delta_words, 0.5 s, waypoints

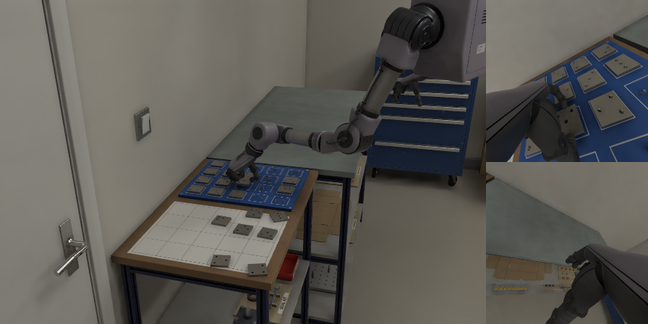R 684 613 2034, 0 100 0, -68 0 74, 96, tips 15 -12 123, 26 105 124, 5 106 125, -16 106 122, -40 102 103. L -13 782 1622, 14 99 8, 98 -13 -15, 28, tips 14 -17 109, 23 -75 110, 5 -45 62, -12 -43 56, -28 -40 51. Base. Camera 809, -1 40 92, 100 2 0

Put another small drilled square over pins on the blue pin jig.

R right 0 L down 10 close 15t502489497i499509497m500500501r500501500l500500500 B500500500
